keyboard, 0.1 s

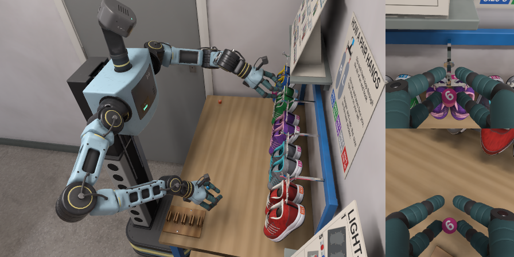R -18 922 604, 68 71 20, 28 0 -96, 9, tips 19 -14 130, 19 12 129, -19 16 130, -19 -16 131. L 250 648 883, 81 56 -20, -24 0 -97, 10, tips 18 14 130, 19 -12 129, -19 -17 131, -19 16 131. Base. Camera 1835, -8 67 73, 99 12 0

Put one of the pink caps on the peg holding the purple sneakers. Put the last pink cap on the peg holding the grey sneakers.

R> x1 L> d5 s1
